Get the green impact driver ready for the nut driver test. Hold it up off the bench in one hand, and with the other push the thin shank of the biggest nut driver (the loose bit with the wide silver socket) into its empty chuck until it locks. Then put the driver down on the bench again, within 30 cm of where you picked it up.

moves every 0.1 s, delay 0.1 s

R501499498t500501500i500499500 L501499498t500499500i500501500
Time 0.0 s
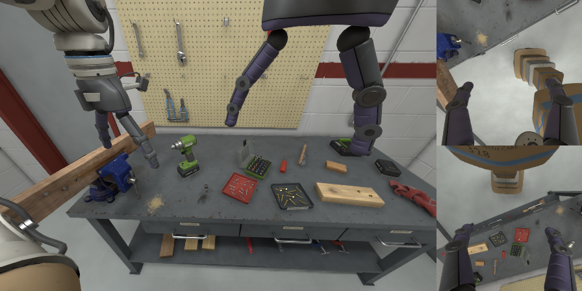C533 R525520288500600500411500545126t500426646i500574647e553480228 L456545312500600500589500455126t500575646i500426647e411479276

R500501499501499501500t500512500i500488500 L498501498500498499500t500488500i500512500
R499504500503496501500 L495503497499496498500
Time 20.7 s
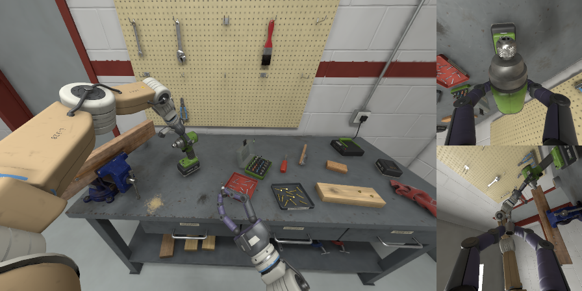C534 R509585314447468579440579491011t500487645i500514646e593585245 L463596408520589541431483571050t500534646i500467647e432528327

L523475474500487500500
L525478470500485500500
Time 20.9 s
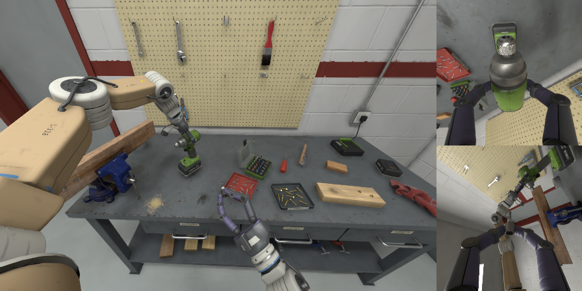C534 R509585314447468579439579491011t500487645i500514646e593585246 L468592403516589542425483564051t500534646i500466647e431525326

L526482469500485500500
L528485467500484500500
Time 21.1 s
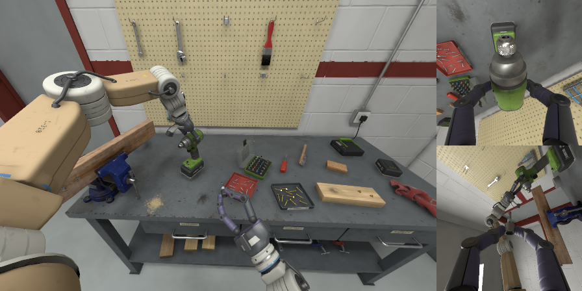C534 R508585314447468579439579491011t500487645i500514646e592585246 L473589398511589544418483555051t500534646i500466647e431522325

L529488466500484500500e526490500
L529490464500484501500e531484497
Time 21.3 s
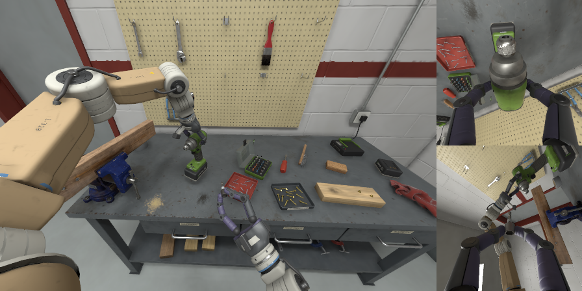C534 R508585314447468579439579491011t500487645i500514646e592585246 L479587391506589545412484545051t500534646i500466647e434520325

L528491463500483501500e536479493
L526492463500483500500e538479490
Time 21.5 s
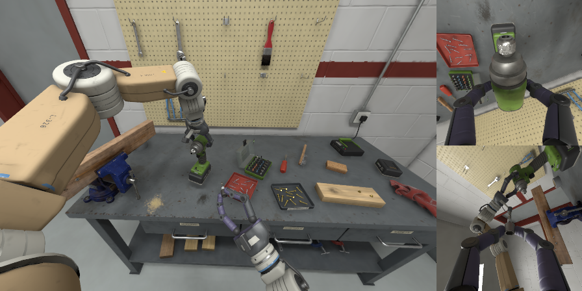C534 R508585314447468579439579491011t500487645i500514646e592586246 L485586384500589545407483534051t500534646i500466647e440517324

L525494462500483500500e541480487
L523494461500483501500e542482485
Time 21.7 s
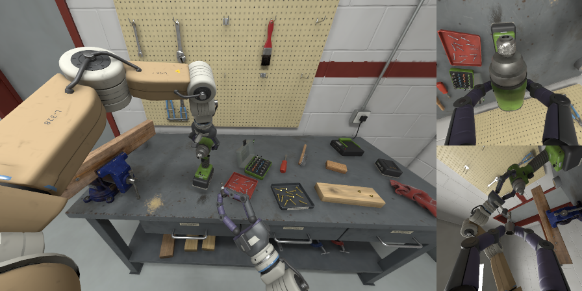C533 R508585314447468579439579491011t500487645i500514646e592585246 L491585377495589545404483522051t500534646i500466647e447512322

L521494461500483501500e541484483
L518494464500484500500e536487482
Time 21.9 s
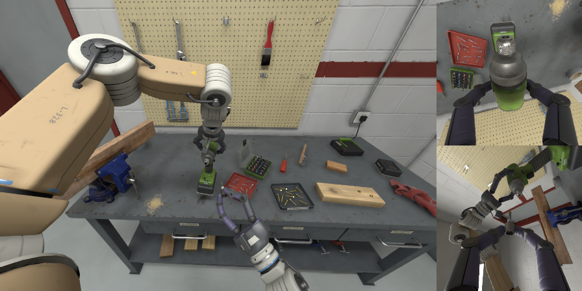C533 R508585315447468579439579491011t500487645i500514646e592585246 L495585370490589544402483512051t500534646i500466647e455508319

L514495467500486500500e532489482
L510495472500489501500e527491483
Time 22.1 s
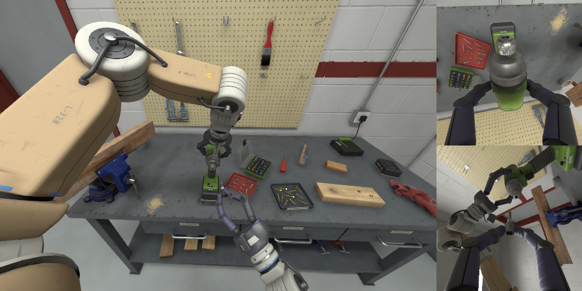C533 R508585315447468579439579491011t500487645i500514646e591586246 L499585361484589542401484498051t500534646i500466647e462505316

L508495477500491501500e522493485
L506495483500494500500e516495488
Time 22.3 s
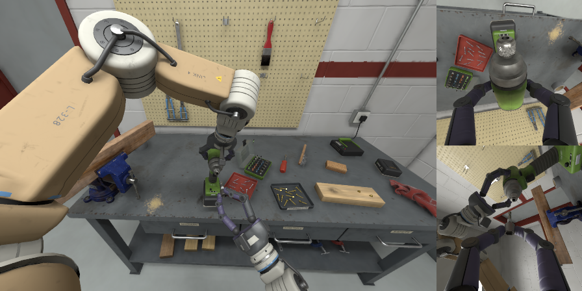C533 R508585315447468579439579491011t500487645i500514646e591586246 L501585356480589541402483490051t500534646i500466647e467503312

L503494488500496500500e511496491
L501495493e507498495
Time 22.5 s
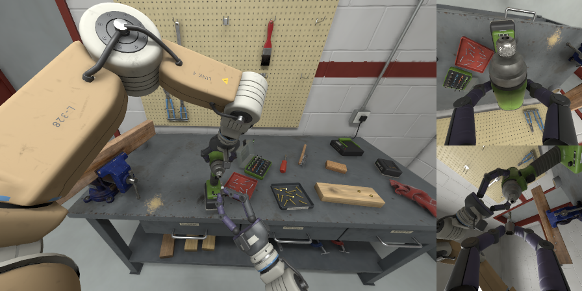C533 R508585315447468579439579491011t500487645i500514646e591586246 L502585354479589540402483487051t500534646i500466647e470501310

Le505500498
hold
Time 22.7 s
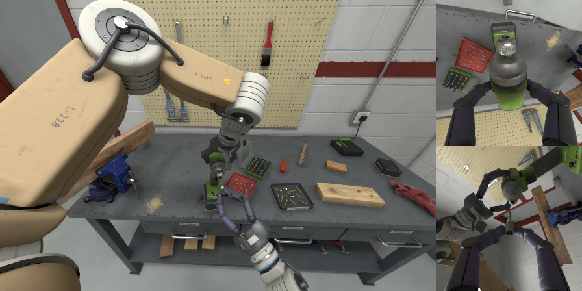C533 R508585315447468579439579491011t500487645i500514646e592586246 L503585353479589540403483485051t500534646i500466647e471501309

L499494497500500501500
hold
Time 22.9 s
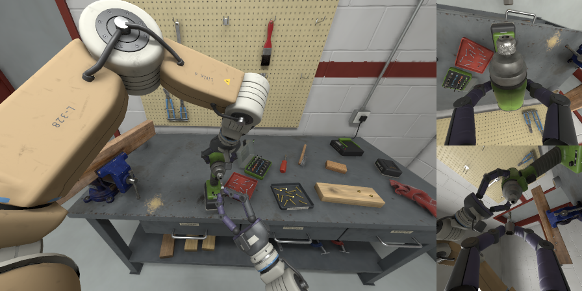C533 R508585315447468579439579491011t500487645i500514646e592586246 L503586353479589539403483485051t500534646i500466647e471501309

hold
hold
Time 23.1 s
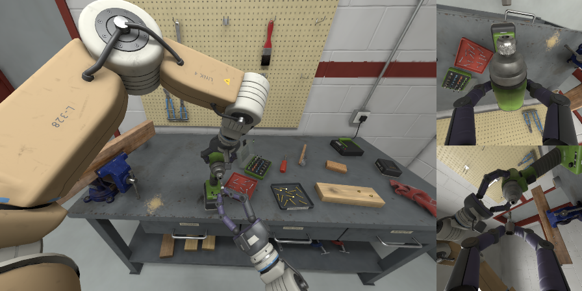C533 R508585315447468579440579491011t500487645i500514646e592586246 L502585353478589539403483485051t500534646i500466647e471501309

hold
hold
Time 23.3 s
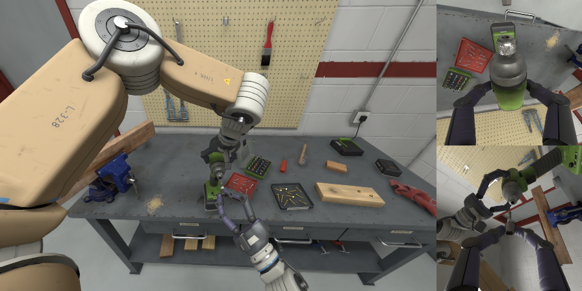C533 R508585315447468579439579491011t500487645i500514646e592586246 L502585353478589539403483485051t500534646i500466647e471501309

L500495498
L500496499
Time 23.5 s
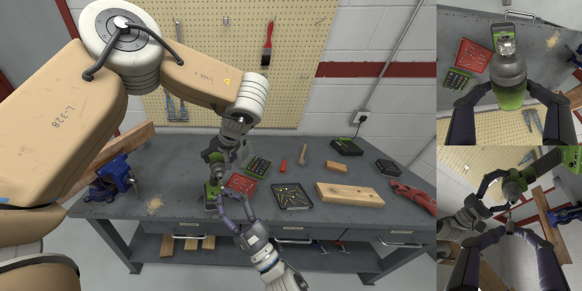C533 R508585315447468579439579491011t500487645i500514646e592586246 L502585353478589539403483485051t500534646i500466647e471501309

L500496499
hold
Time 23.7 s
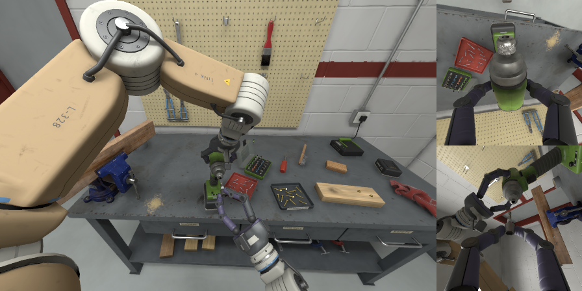C533 R508585315447468579440579491011t500487645i500514646e592586246 L502586353479589539403483485051t500534646i500466647e471501309

Ri500461475 L500495497
hold
hold
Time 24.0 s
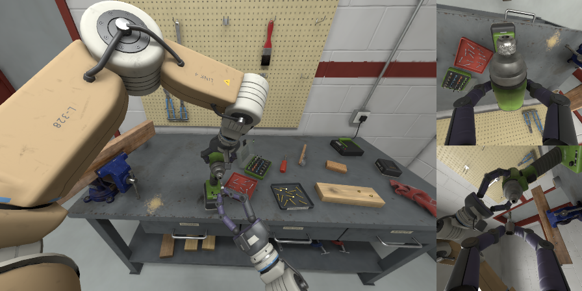C533 R508585315447468579440579491011t500487645i500514646e592586246 L502586353479589539403483485051t500534646i500466647e471501309

R500499500
R500501503
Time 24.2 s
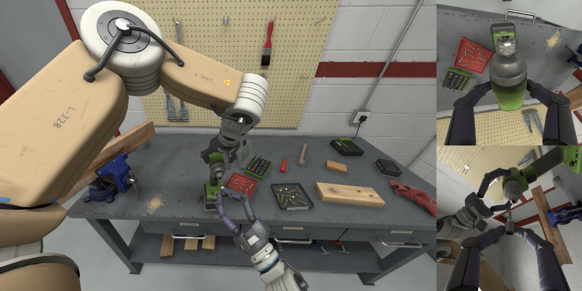C533 R508585315447468579440579491011t500487645i500514646e592586246 L502586353479589539403483485051t500534646i500466647e471501309

R499503506
R499504509499500500500
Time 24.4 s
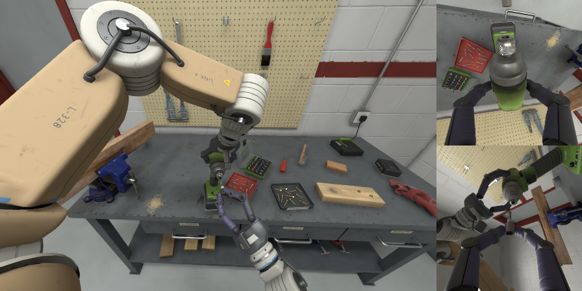C533 R508586316447468579440579491011t500487645i500514646e591586246 L502586353479589539403483485051t500534646i500466647e471501309

R499503508
R499501505
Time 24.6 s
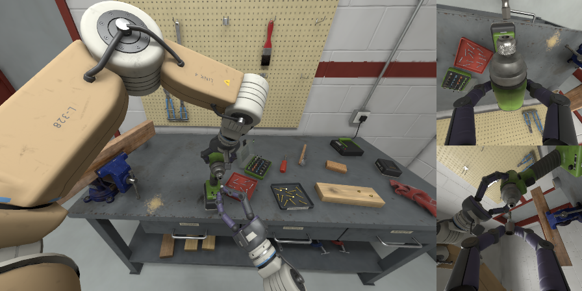C533 R508587318447469579440579491011t500487645i500514646e590586247 L502586353479589539403483485051t500534646i500466647e471501309

R500500502
hold
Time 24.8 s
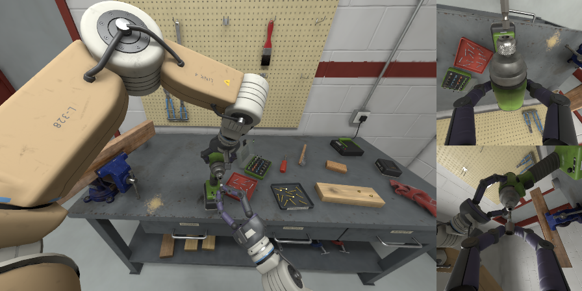C533 R507588320447469579440579490011t500487645i500514646e589586247 L502586353479589539403483485051t500534646i500466647e471501309

hold
hold
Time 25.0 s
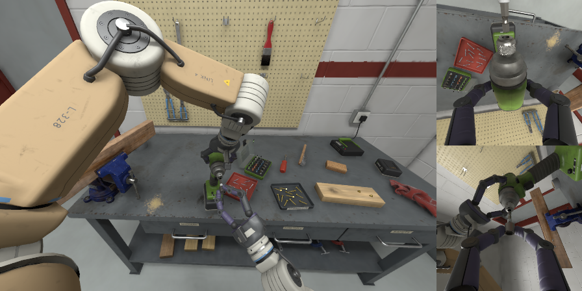C533 R507588320447469579440579490011t500487645i500514646e589586247 L502586353479589539403483485051t500534646i500466647e471501309

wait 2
R501498499
R501498500
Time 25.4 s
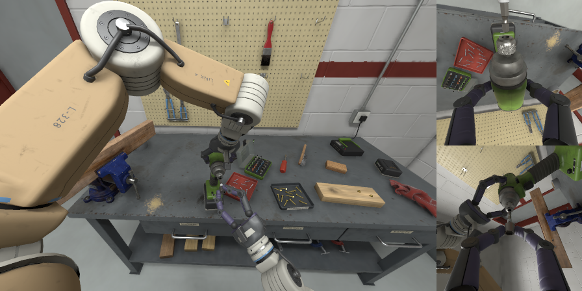C533 R507588320447469579440579490011t500487645i500514646e589586247 L502586353479589539403483485051t500534646i500466647e471501309

R501499500
R500499501
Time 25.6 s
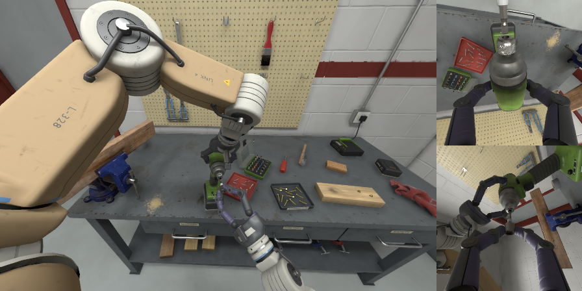C533 R508588321447469579440579490011t500487645i500514646e589586247 L502586353479589539403483485051t500534646i500466647e471501309

R500498502
R500498503
